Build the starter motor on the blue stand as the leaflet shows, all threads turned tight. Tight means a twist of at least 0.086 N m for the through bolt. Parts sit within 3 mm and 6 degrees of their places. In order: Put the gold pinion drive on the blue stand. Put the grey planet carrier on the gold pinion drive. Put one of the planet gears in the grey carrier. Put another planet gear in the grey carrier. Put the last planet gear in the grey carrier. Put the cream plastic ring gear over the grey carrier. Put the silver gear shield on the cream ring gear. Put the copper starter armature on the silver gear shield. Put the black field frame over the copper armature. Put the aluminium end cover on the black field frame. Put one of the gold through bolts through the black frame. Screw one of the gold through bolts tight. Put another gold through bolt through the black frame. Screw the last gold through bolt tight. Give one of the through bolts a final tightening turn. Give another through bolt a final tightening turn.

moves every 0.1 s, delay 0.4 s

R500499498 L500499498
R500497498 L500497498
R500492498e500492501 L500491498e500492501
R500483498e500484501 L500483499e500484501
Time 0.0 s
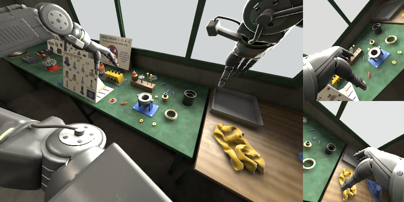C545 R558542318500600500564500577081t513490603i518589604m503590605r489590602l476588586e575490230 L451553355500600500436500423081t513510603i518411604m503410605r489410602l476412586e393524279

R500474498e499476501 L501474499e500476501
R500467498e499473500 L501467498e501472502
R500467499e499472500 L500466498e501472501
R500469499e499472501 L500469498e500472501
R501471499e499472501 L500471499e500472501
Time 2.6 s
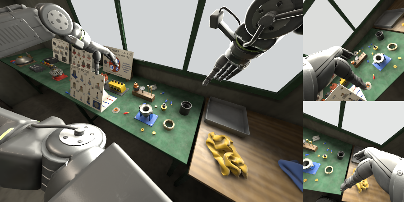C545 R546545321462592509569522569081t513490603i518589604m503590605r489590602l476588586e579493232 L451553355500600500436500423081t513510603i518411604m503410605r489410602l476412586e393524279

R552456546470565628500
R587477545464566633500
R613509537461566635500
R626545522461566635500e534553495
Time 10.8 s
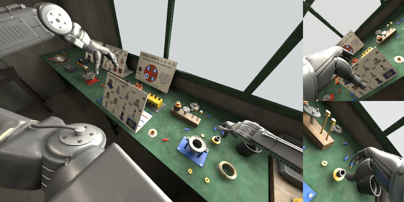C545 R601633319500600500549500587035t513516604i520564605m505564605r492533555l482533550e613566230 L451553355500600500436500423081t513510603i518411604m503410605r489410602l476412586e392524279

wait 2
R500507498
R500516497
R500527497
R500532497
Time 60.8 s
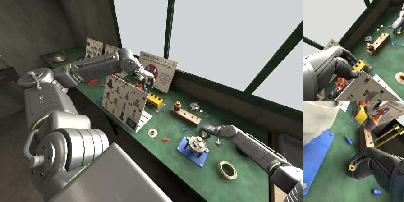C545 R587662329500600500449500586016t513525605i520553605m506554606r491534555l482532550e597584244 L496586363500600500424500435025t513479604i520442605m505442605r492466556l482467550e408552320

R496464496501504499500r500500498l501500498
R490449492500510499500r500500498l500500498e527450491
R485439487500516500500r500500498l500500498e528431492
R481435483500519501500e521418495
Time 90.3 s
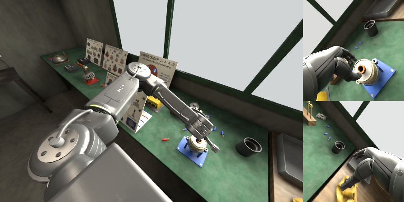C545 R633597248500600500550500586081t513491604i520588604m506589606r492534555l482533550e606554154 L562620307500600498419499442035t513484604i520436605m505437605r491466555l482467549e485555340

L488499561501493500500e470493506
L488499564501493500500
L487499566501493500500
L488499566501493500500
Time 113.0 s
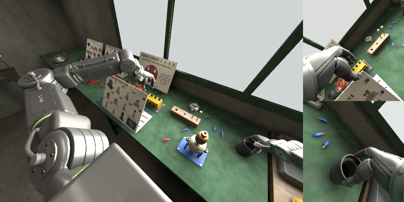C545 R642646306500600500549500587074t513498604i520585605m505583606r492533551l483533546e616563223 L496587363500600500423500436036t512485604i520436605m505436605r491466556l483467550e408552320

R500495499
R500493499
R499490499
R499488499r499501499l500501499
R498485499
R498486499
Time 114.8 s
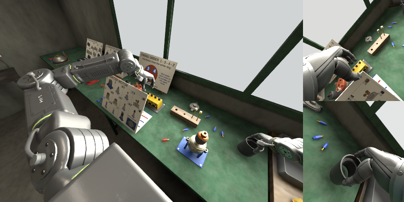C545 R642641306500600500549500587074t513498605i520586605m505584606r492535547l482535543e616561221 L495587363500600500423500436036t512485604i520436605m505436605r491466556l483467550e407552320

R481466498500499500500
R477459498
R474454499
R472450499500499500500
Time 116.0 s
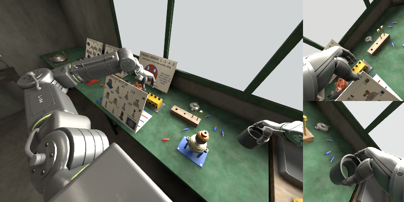C545 R623610306500600500547500588074t513498605i520586605m505584606r492536547l482535543e618543213 L495585363500600500423500436036t512485604i520436605m505436605r491466556l483467550e408552320

R466450498500499500500
R462453498500498500500
R457460498e491478507
R452468499e490479511
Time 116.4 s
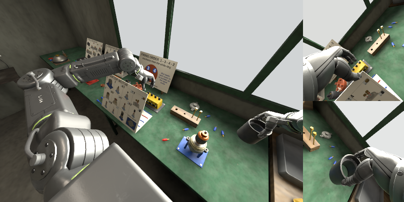C545 R614594306500600500545500589074t515499605i519586605m505584606r492536547l482535543e616535211 L495586363500600500423500436036t512485604i520436605m505436605r491466556l483467550e408552320

R448477499500499500500e489480515
R445486499500498500500t500545492m501477497e488484520
R444495498e488487522
R445500498e487489525
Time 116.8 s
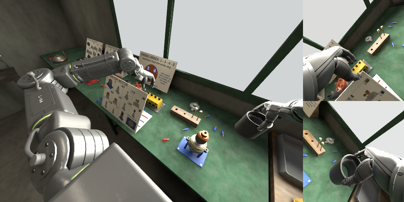C545 R602581306500600500544499590074t514499605i519586605m505584606r492536547l482535543e614528212 L495586363500600500423500436036t512485604i520436605m505436605r491466556l483467550e408552320

R446503498500499501500e486490527
R450504498500499501500e486492527
R456504498e486493525
R464503497500499500500e488495521
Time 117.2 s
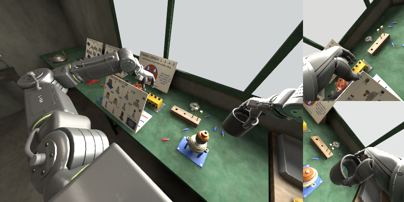C545 R585578306501600500543499591074t512499605i519586605m505584606r492536547l482535543e611522217 L496586363500600500423500436036t512485604i520436605m505436605r491466556l483467550e408552320

R472501497e490496517
R481499497e493497511
R489498498e495498507
Re498499503
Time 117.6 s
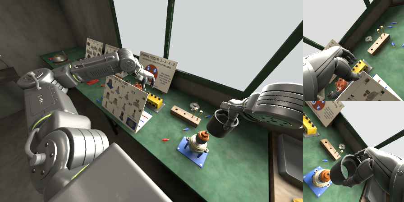C545 R569580306500600500542500591074t512499604i520586605m505584606r492536547l482535543e607519225 L496586363500600500423500436036t512485604i520436605m505436605r491466556l483467550e408552320

hold
Rt504545493
hold
hold
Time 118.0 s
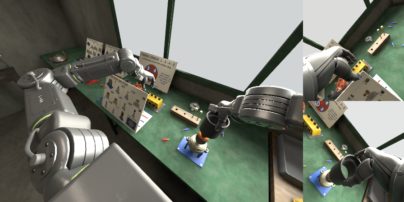C545 R563581306500600500541500591074t512499604i520586605m505584606r492536547l482535543e604518230 L496586363500600500423500436036t512485604i520436605m505436605r491466556l483467550e408552320

hold
hold
hold
R499509497501500500500
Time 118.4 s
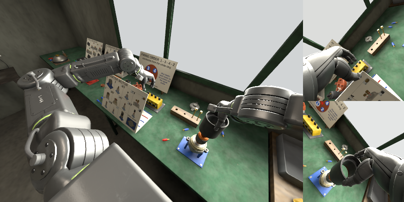C545 R563582306500600500541500591074t513498605i520586605m505584606r492536547l482535543e604518230 L496586363500600500423500436036t512485604i520436605m505436605r491466556l483467550e408552320

R498521497
R497532496502500501500e503517510
R497534497e503519511
R497528497e502516509
R498520497e501512507
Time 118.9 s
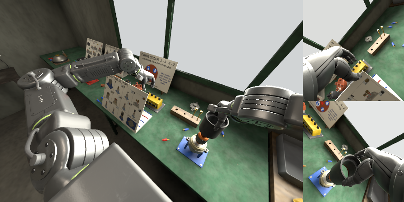C545 R563582306500600500541500591074t513498605i520586605m505584606r492536547l482535543e604519230 L496586363500600500423500436036t512485604i520436605m505436605r491466556l483467550e408552320

R499516497e500509506
R499516498e501511506
R499522498e501515508
R500527498e500518510
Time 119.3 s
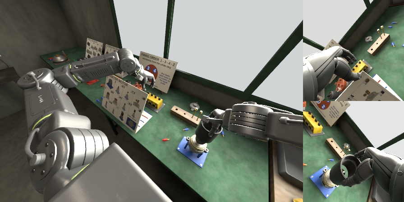C545 R562593306500600502541499591074t513498605i520586605m505584606r492536547l482535543e605525234 L496586363500600500423500436036t512485604i520436605m505436605r491466556l483467550e408552320

R500526498e500516509
R500520498e500513507
R500514498e500510505
R500509498e501509503
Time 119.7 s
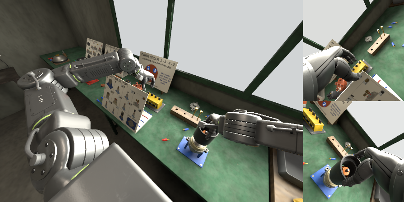C545 R562600306499600502541499591074t513498605i520586605m505584606r492536547l482535543e606528236 L496586363500600500423500436036t512485604i520436605m505436605r491466556l483467550e408552320

R500505498e500506502
R500501498e500503501
Rt502546492i497479503m501477498e500501500
hold
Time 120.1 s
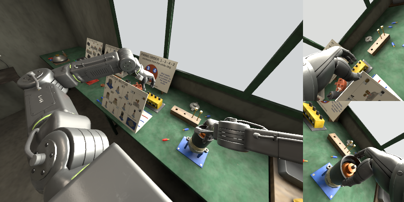C545 R562609306499600502541499591074t513498605i520586605m505584606r492536547l482535543e606533238 L496586363500600500423500436036t512485604i520436605m505436605r491466556l483467550e408552320

hold
hold
hold
R500500498t501524500i499489503m501488500
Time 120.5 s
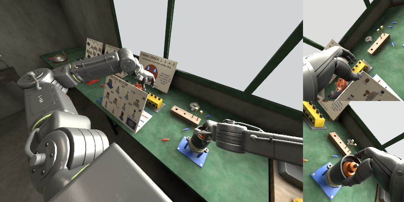C545 R562611306499600502541499591074t513498605i519586605m505584606r492536547l482535543e606535239 L496586363500600500423500436036t512485604i520436605m505436605r491466556l483467550e408552320

Rt501500500i500499500m500499500
Rt500499500i499500500m500501500
Rt500499500i499500500m500502500
Rt500500501m500502500
Rt500499500m500502500
Rt500498500i500499500
R500500498
R500496498
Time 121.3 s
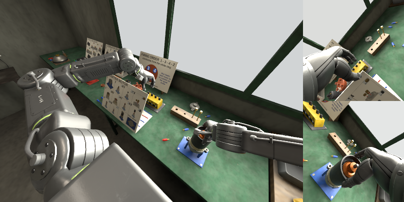C545 R562611306500600502541498591079t512495604i519588605m505586606r492536547l482535543e606536239 L496586363500600500423500436036t512485604i520436605m505436605r491466556l483467550e408552320

R500490498m500499500e499491498
R500481498e498485496
R499471498e499479492
R499465498e499478490
R500465498t500497499i501503499m500501500r500499501l500499501e498479490
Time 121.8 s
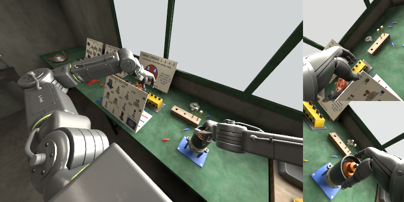C545 R562611306500600502541498591081t512493604i519589604m505588606r492536547l482535543e606535239 L496586363500600500423500436036t512485604i520436605m505436605r491466556l483467550e408552320

R501472499i501504499r500498505l500498504
R500483499r500499504l500499503
R500492499t501499500r500498504l501499505
Rr500499505
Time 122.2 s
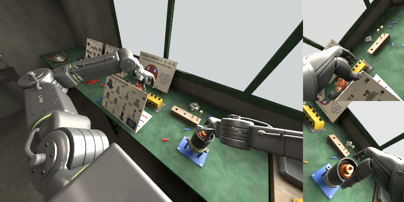C545 R562603306499600502541499591080t512493604i519585606m505587606r492536547l482535543e606530237 L496586363500600500423500436036t512485604i520436605m505436605r491466556l483467550e408552320

hold
hold
R510499491l500500501
R521500482
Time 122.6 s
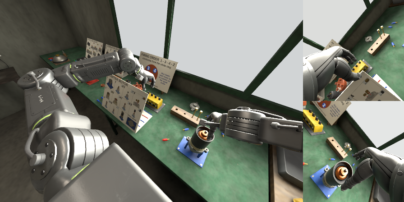C545 R562596306499600502541499591081t512490603i520588605m505588606r492535551l482534546e605526235 L496586363500600500423500436036t512485604i520436605m505436605r491466556l483467550e408552320

R536500470500501500500
R546500461500502500500m501501499e524503445
R552500456e523505435
R554500454499502500500e519506430
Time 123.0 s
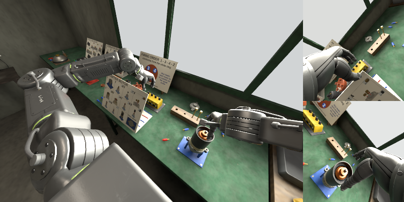C545 R562596306499600502541499591081t513490603i520589605m505588606r492533555l482533549e606526235 L496586363500600500423500436036t512485604i520436605m505436605r491466556l483467550e408552320

R554500454499502500500
R555500454499503500500
R555500454
R555501453499503500500e500531425
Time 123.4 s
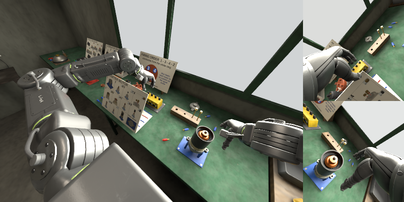C545 R575596295499600502542498591081t513490603i520589605m505588605r492534555l482533550e613527218 L496586363500600500423500436036t512485604i520436605m505436605r491466556l483467550e408552320

R555501454e495535427
R555501454499503499500e490539433
R555501454
R555500453499503499500
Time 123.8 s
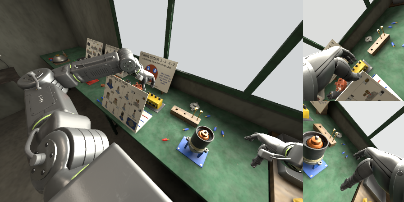C545 R593596281499600502545499589081t513490603i520589605m506589605r492534555l482533550e617532194 L496586363501600500423500436036t512485604i520436605m505436605r491466556l483467550e408552320

R554500454
R552500456499502500500
R544501463499502499500
R535500471
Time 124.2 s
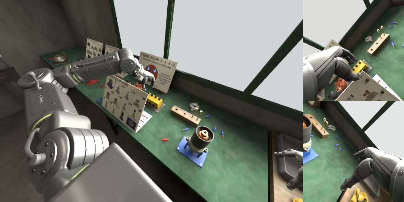C545 R611597267499600501547499588081t513490603i520589605m506589605r492534555l482533550e615544171 L496586363500600500423501436036t512485604i520436605m505436605r491466556l483467550e408552321

R521500482
hold
hold
hold
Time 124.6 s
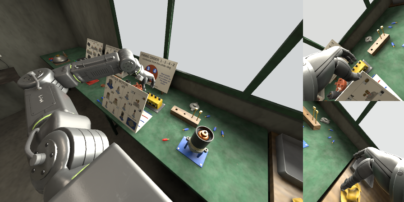C545 R628597253499600501549500587081t513490603i520589605m506589605r492534555l482533550e608552157 L496586363500600500423500436036t512485604i520436605m505436605r491466556l483467550e408552321

hold
hold
hold
R499499500
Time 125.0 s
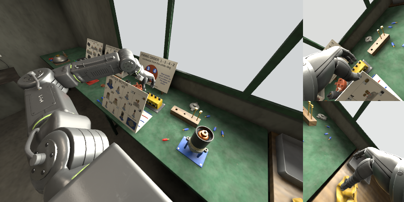C545 R633598248500600500550500587081t513490603i520589605m506589605r492534555l482533550e606554154 L496586363500600500423500436036t512485604i520436605m505436605r491466556l483467550e408552321

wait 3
B501500500
B507502500
B518505501
B531508501
B543510502
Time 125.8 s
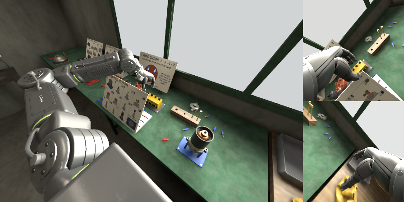C545 R633597248500600500550500587081t513490603i520589605m506589605r492534555l482533550e606554154 L496586363500600500423500436036t512485604i520436605m505436605r491466556l483467550e408552321

B551512502
B556514502
B556514502
B552513502
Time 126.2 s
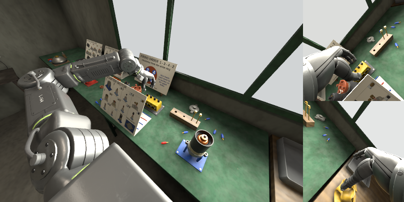C544 R634597249501600501550499587081t513490603i520589605m506589605r492534555l482533550e607554156 L496585364501600501423501436036t512485604i520436605m505436605r491466556l483467550e409552323

B544511502
B534509501
B521506501
B509502500
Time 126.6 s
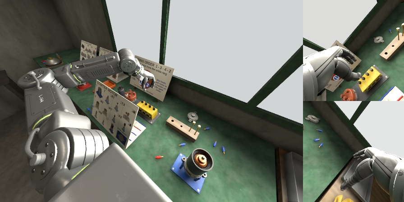C545 R633598248500600500550500587081t513490603i520589605m506589605r492534555l482533550e606554154 L496586363500600500423500436036t512485604i520436605m505436605r491466556l483467550e408552321

hold
hold
hold
hold
